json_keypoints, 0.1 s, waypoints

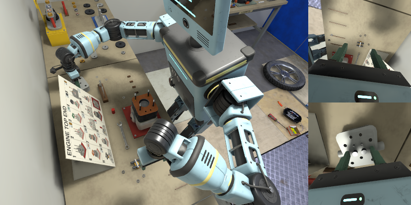R 600 -345 54, 0 1 -100, 26 -97 -1, 60. L 397 330 277, 0 0 -100, 100 1 0, 70. Base. Camera 529 501 920, -30 -51 -81, -91 40 8
{"right": {"points": [599.2, -346.3, 173.9, 589.1, -306.8, 54.1, 610.0, -384.0, 53.6]}, "left": {"points": [396.3, 330.7, 397.2, 441.7, 330.7, 277.3, 351.7, 330.1, 277.0]}, "base": [0.0, 0.0, 0.000]}

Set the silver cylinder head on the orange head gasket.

{"right": {"points": [598.9, -347.2, 174.8, 594.4, -325.9, 55.1, 604.8, -364.5, 54.5]}, "left": {"points": [396.3, 330.5, 397.2, 441.3, 330.2, 277.3, 351.3, 329.4, 277.2]}, "base": [-0.3, 0.0, 0.000]}
